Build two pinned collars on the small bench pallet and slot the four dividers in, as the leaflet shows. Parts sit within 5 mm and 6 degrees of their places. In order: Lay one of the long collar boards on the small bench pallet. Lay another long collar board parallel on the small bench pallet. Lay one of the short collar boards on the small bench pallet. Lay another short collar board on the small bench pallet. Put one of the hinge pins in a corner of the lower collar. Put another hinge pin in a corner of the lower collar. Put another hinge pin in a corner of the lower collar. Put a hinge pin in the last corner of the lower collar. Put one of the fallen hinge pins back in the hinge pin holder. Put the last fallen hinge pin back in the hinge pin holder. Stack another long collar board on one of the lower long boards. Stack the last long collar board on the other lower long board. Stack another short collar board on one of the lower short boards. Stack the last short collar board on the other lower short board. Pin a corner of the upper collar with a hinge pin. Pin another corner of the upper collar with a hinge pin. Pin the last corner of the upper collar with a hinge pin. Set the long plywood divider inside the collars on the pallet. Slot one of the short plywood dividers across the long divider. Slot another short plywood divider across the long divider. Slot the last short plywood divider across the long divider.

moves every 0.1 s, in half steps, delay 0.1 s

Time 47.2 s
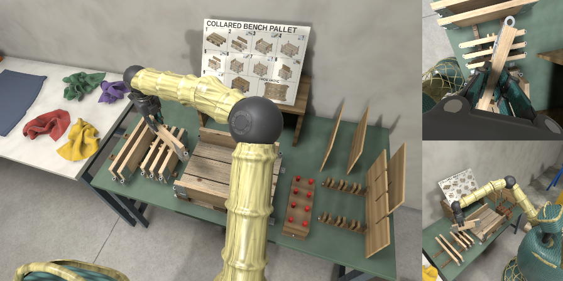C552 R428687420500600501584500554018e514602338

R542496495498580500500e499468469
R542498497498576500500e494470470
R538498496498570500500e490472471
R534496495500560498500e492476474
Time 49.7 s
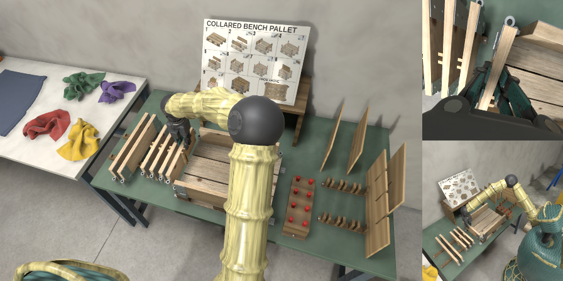C552 R449719418500600500594500467018e514601338

R523502489
R520506492
R511510496
R505510497
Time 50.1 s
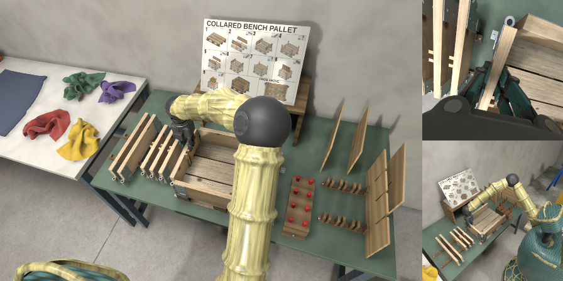C552 R453721417500600500594500467018e517601337

R500506498
R500502500500500500512
R500500500
hold
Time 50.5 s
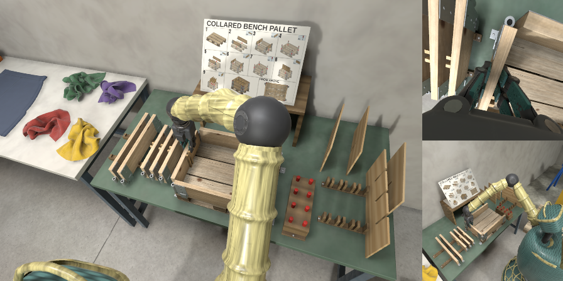C552 R453722417500600500594500467030e516601337

hold
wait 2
R498488500
R498472500e510494492
R496450501
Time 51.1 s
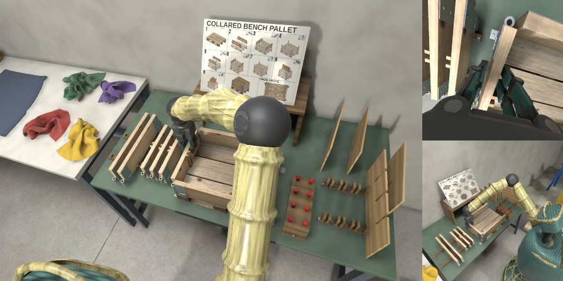C552 R453721417500600500594500467030e517600336

R488438508500500500504
R465448519
R442472532
R424496545e440526538
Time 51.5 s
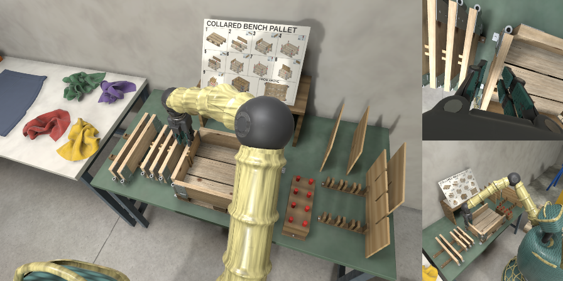C552 R448710419500600500594500467034e513599336

R412508552500502500500e432536546
R408512555
R406510555
R413510548
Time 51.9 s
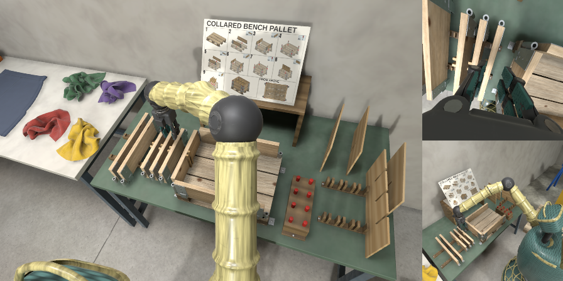C552 R429711430500600500594499466034e496607346

R425510541502500502500e442540532
R446506531e460532524
R465504521e472520514
R479502510e484510507
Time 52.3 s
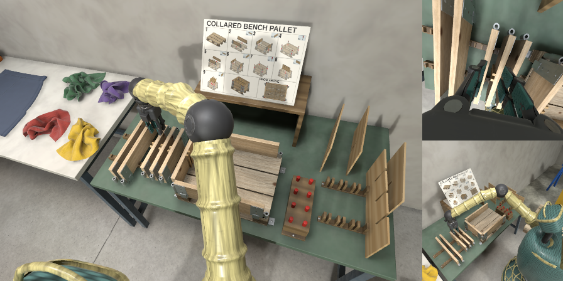C552 R415713438500600499594500466034e486614351

R490500506e493506505
R497500503e498502502
hold
hold
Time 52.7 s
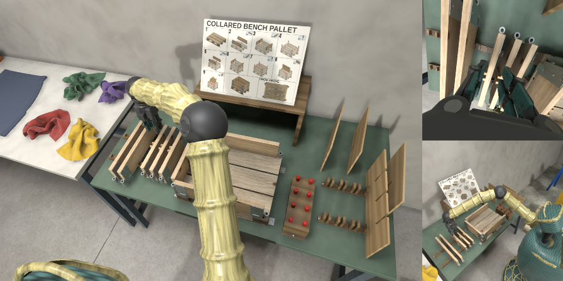C552 R413713439499600500594501466034e484615351

hold
hold
R500512498500500500497
R500528498500500500497
R500550498
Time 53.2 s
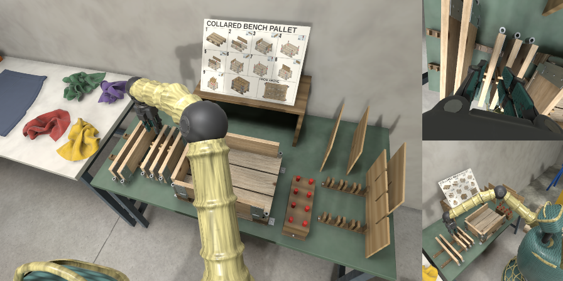C552 R413714439499600500594501466031e484616352

R498564500e494524517
R498568498500500498500e494526517
R498560500e493524515
R498550500e495522513
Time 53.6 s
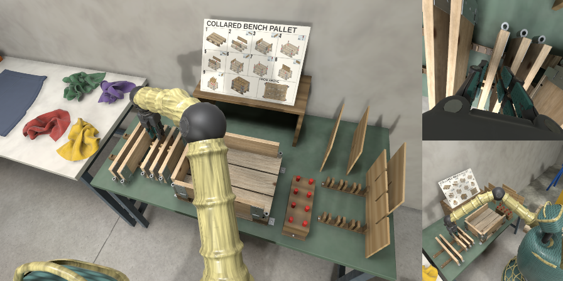C552 R413728439500600500594500466031e483621356

R500538500
R500526498
R500514498
hold
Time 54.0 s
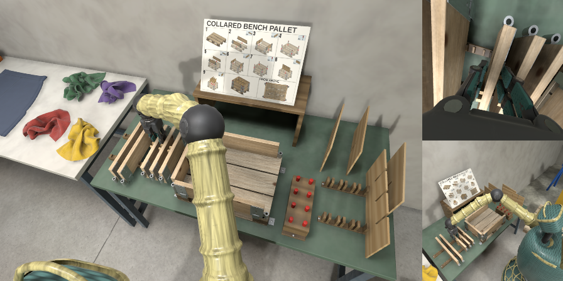C552 R413735439500600500594500466031e482624357

R500500500
R500498500500500500469
hold
hold
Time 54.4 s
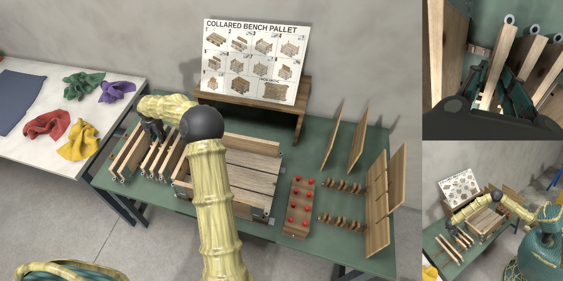C552 R413736439500600500594500466019e482624357

hold
hold
hold
R500488500
R500472500
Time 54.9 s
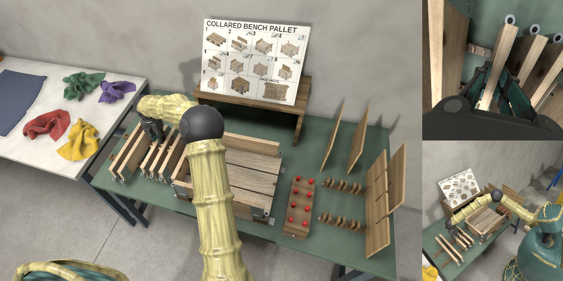C552 R413735439500600500594500466018e482623357

R500442500
R500420500
R500410500e513468480
R500410500e515472481
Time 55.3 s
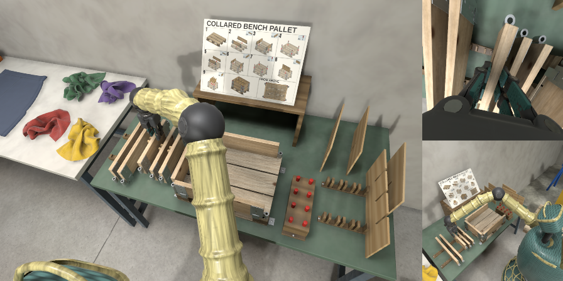C552 R413720439500600500594500466018e483617353

R502410498
R509410496
R530416486
R552424477
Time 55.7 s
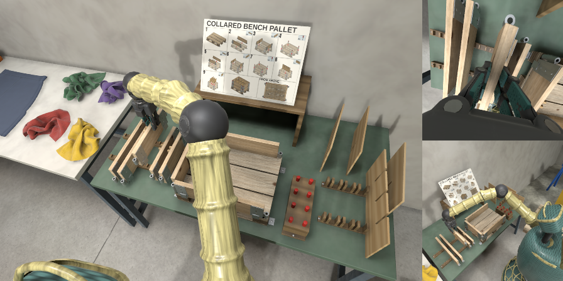C552 R415702438500600501594500466018e487609347

R574438470500500502500e570456460
R586448464e583458459
R588456462e579462458
R582460463e571466459
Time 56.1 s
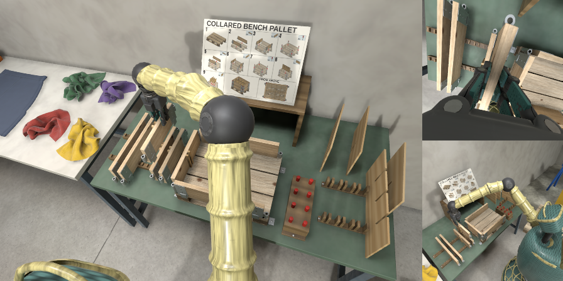C552 R433691431499600501594501466018e503599338

R564472469
R552480477
R554490477
R563494473
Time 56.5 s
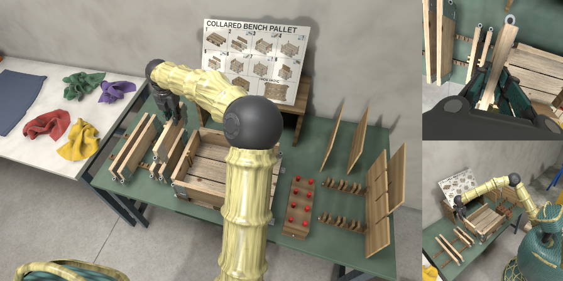C552 R446686425500600501594501466018e514595331

R580498463e569490466
R593498459e581490459
R600498457e582492453
R598496454e579492450
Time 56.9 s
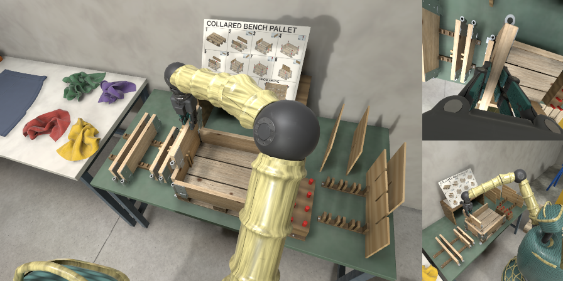C552 R468687416499600501594501466018e530592322

R598496454e577496448
R600496457e576498445
R602496457e576504443
R602496455e574506443
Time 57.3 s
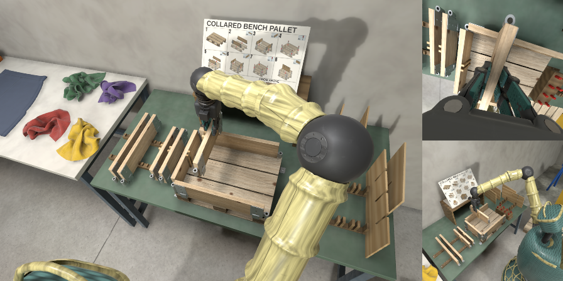C552 R487687408499600501594501466018e547592309

R600498455e573508441
R600496455498500500500e573512441
R602496457e571516438
R602496457e567518437
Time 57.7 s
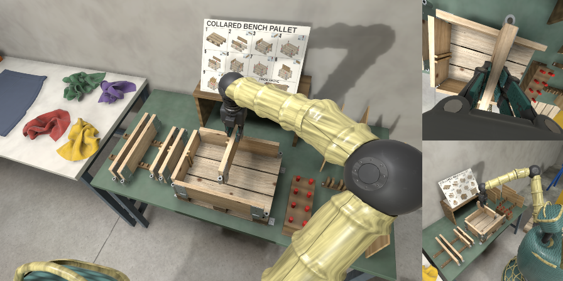C552 R509686398499600501594501466018e563594296

R600498455e565522437
R600496455e564524434
R600496457e560528435
R595496460e555528439
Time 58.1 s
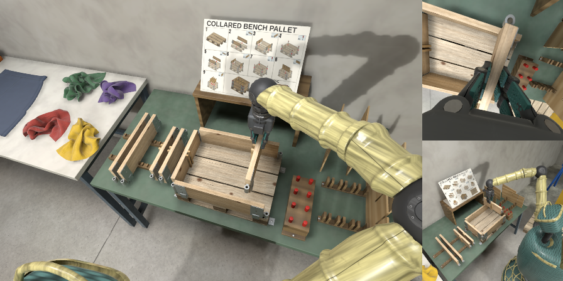C552 R531687389499600501594501466018e578600282

R584496465e547526447
R566496472e536522459
R543500481
R527510490
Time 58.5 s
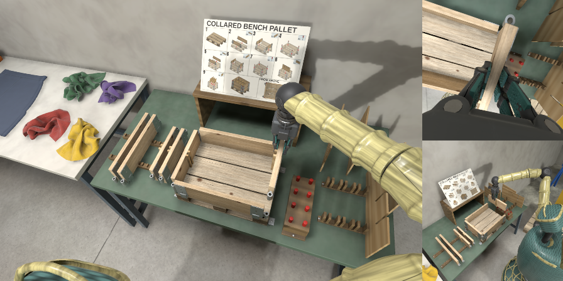C552 R545687383499600501594501466018e587605272

R514530493
R507556495
R503578497e512522521
R500588500498500500500e514526528
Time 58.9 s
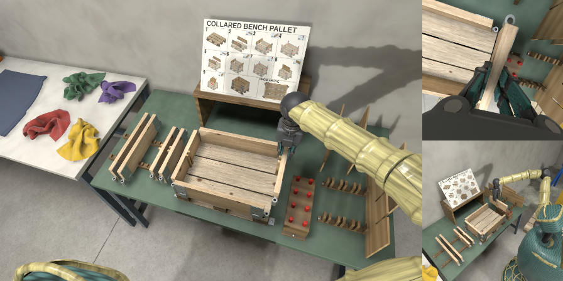C552 R548699382500600501594500466018e589608273

R500588498e511524531
R496578499e506518530
R496556499e503514523
R498536500e502510517
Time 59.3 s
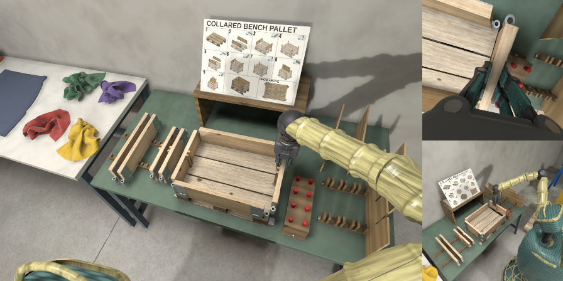C552 R548716382500600500594500466018e590612279

R498518500e502506509
R498508498
hold
hold
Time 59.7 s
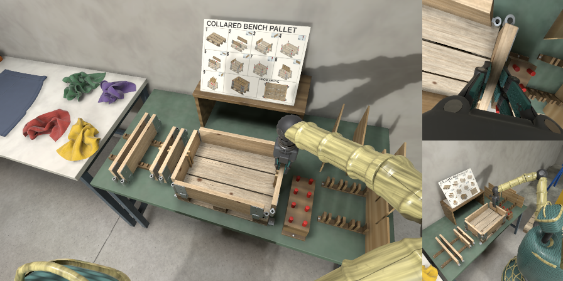C552 R548719382500600500594500466018e591613280

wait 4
R497498497
hold
R498496500
hold
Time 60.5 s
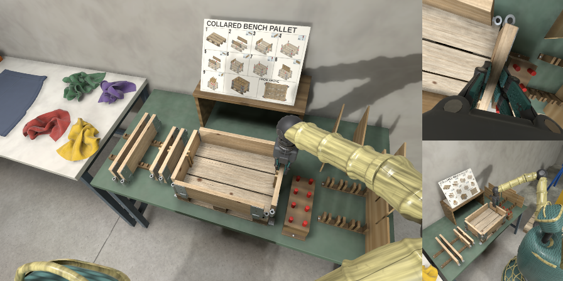C552 R547719382500600500594500466018e590613280

hold
R491498504498498500500
R481500510
R477504511
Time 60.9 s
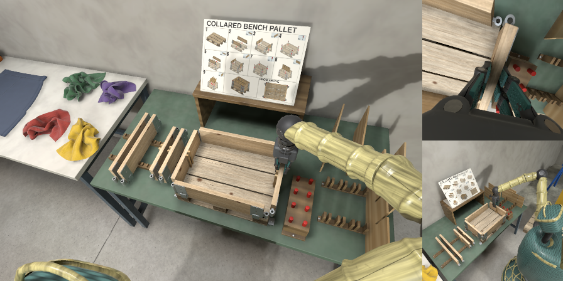C552 R546719382500600500594500467018e589612283

R479506510
R489508504
R496508501
R500504500
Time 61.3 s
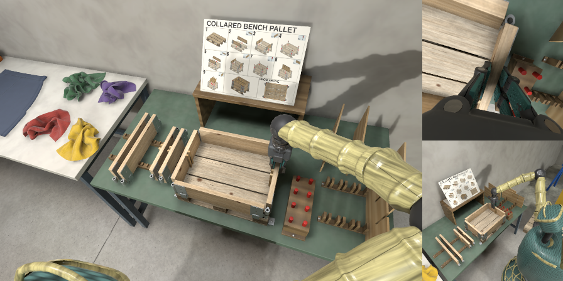C552 R543721384500600500594500467018e587612286

R500502500500500500512
hold
R498498498
hold
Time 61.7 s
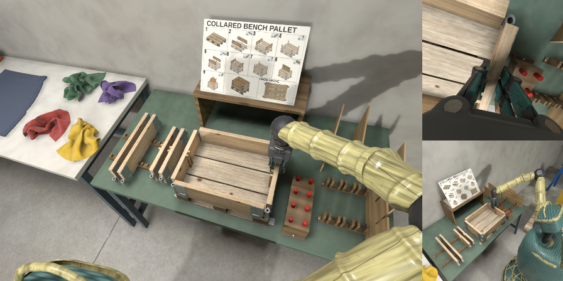C552 R543722384500600500594500467030e587612286

hold
hold
R498488500e503500497
R498476500e502498490
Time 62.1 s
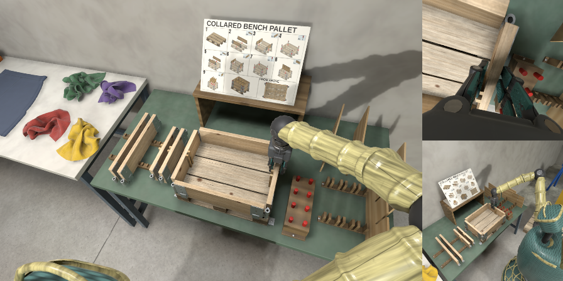C552 R543721384500600500594500467030e588612285

R500456498e500492482
R502442492500500498503e500488471
R504446474
R506464456500500500500
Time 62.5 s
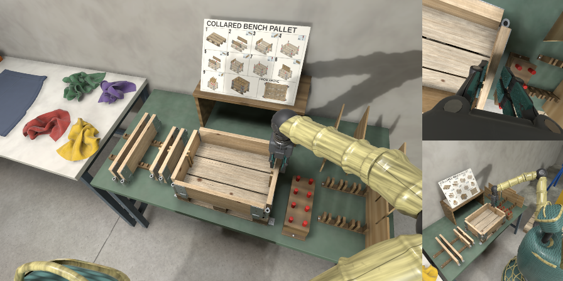C552 R544711382501600500594499467033e588610279

R506484454
R504496464e522514466
R503502470e537538471
R505504470e563578473
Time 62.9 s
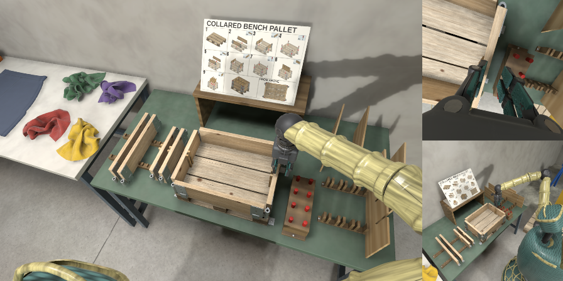C552 R545709373501600500594499467033e594613270

R505504468e579610477
R507502469e577618476
R506504462e569622475
R506506454e563632473
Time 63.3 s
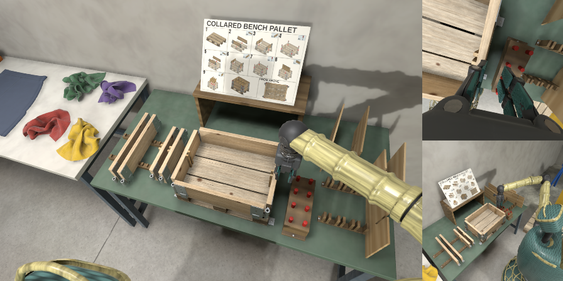C552 R547710366501600501594500467033e610638265

R507508448500502500500e555636473
R508510446e545634473
R507516442e537640473
R506526436e528652474
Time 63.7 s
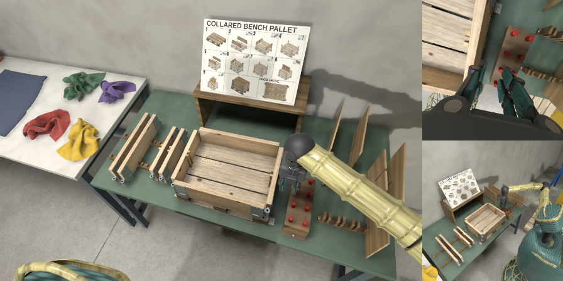C552 R549712354500600501594500466033e620669258

R509534434498500502500
R509542441
R506542454e503596470
R503536470e500546473
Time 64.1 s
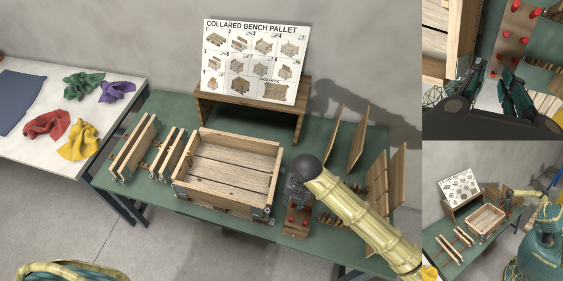C552 R551720343499600501594501466033e623698252

R501528478e499522479
R501520486e499516485
R501510494e500500492
Re501496496
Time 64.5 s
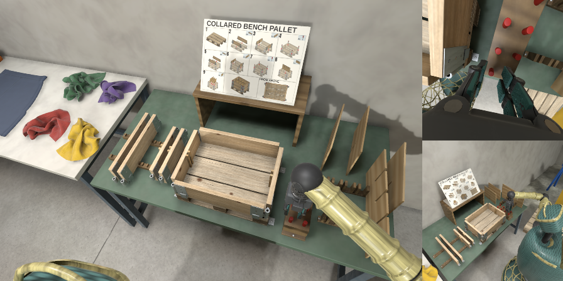C552 R551725340500600500594501466033e623701249

hold
R498498502
hold
hold
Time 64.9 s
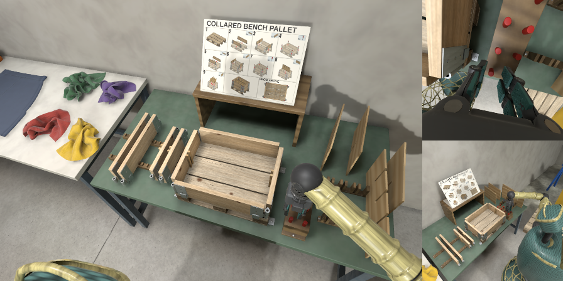C552 R551724340500600500594500466033e623700249

hold
R498510500500500500495
R500520500
R500532500e497502493
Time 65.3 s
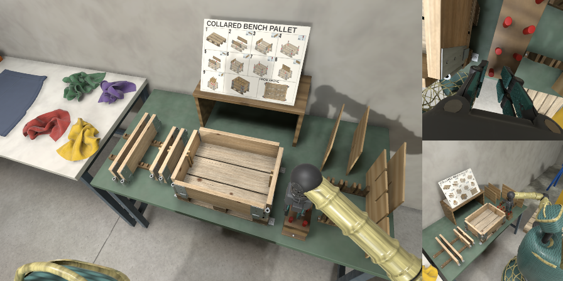C552 R551727340500600500594500466028e623701248

R500540502
R498538500
R500528500
R500516500
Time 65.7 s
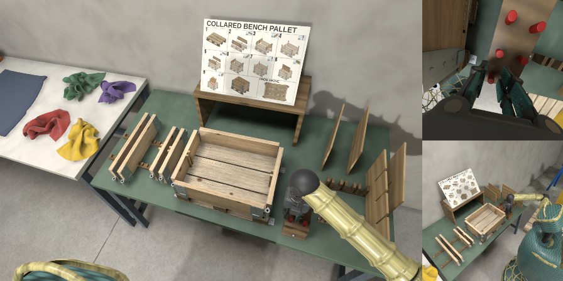C552 R551734340500600500594500466028e623703246

R498510500
hold
hold
R500498500500500498472
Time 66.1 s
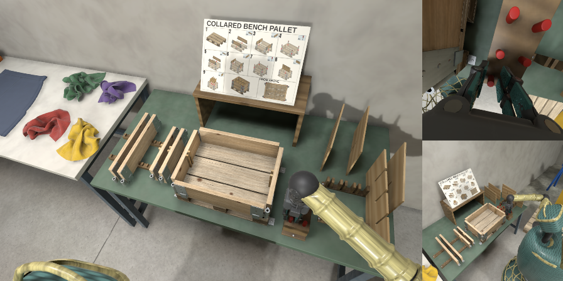C552 R551736340500600500594500466028e623703246

hold
hold
hold
hold
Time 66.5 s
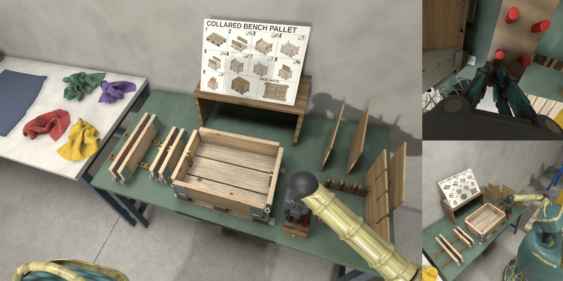C552 R551736340500600500594500466013e623703246

hold
R498488500
R498472500
R500448502
R500426502
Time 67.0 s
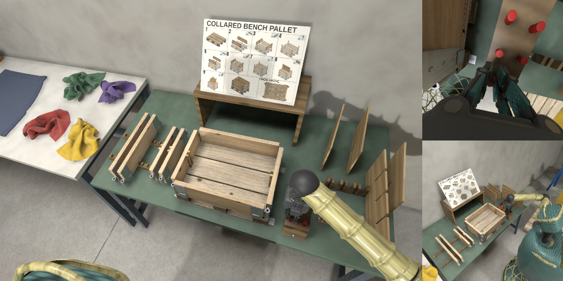C552 R551730340500600500594500466013e623701247

R496408501
R489398502
R474400506
R459404509498500502500
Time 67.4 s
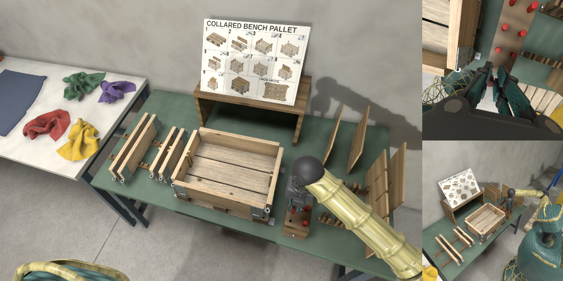C552 R549709341500600501594500466013e623689253

R453416510
R455430508
R463450508
R470468508
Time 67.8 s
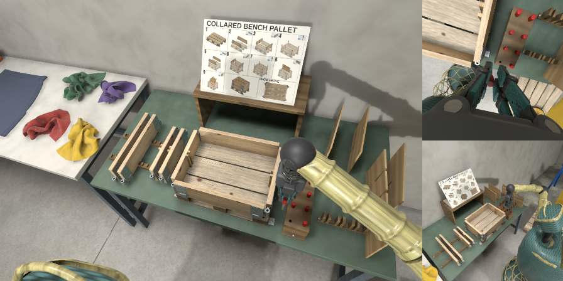C552 R540694342500600500594500466013e621672261

R470484508
R461494508
R446500512
R438502513
